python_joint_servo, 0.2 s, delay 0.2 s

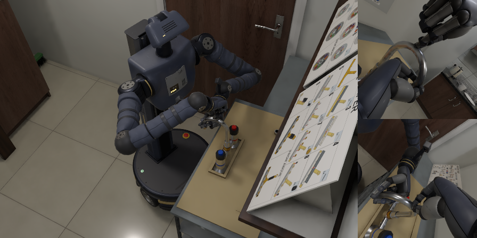R joints 106 42 -76 107 124 -72 -44, 432 -56 265, 24 9 -97, -32 95 1, 0, tips 15 42 124, 16 53 126, 7 44 70, -10 40 62, -22 40 56. L joints 41 33 -55 138 30 -44 113, 374 -89 189, -17 -97 -18, -98 18 0, 0, tips 16 -39 124, 17 -52 125, 7 -45 63, -10 -43 56, -22 -42 51. Torso joints 620. Base. Camera 1143 -833 1556, -49 40 -77, 69 73 -7
right.servo_j([1.856, 0.736, -1.334, 1.865, 2.157, -1.257, -0.769])
right.gripper.move(0.000)
right.move_thumb(0.015, 0.042, 0.124)
right.move_index(0.016, 0.053, 0.126)
right.move_middle(0.007, 0.044, 0.070)
right.move_ring(-0.010, 0.040, 0.062)
right.move_little(-0.022, 0.040, 0.056)
left.servo_j([0.721, 0.582, -0.964, 2.414, 0.524, -0.760, 1.969])
left.gripper.move(0.000)
left.move_thumb(0.016, -0.039, 0.124)
left.move_index(0.017, -0.052, 0.125)
left.move_middle(0.007, -0.045, 0.063)
left.move_ring(-0.010, -0.043, 0.056)
left.move_little(-0.022, -0.042, 0.051)
torso.move(0.620)
base.move(0.000, 0.000, 0.000)

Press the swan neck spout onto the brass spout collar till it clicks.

right.servo_j([1.843, 0.734, -1.368, 1.857, 2.148, -1.237, -0.793])
right.move_thumb(0.016, 0.049, 0.121)
right.move_index(0.017, 0.046, 0.123)
right.move_ring(-0.010, 0.040, 0.063)
right.move_little(-0.021, 0.040, 0.056)
left.servo_j([0.730, 0.583, -0.963, 2.402, 0.536, -0.753, 1.967])
left.move_thumb(0.018, -0.049, 0.121)
left.move_index(0.018, -0.043, 0.122)
torso.move(0.619)
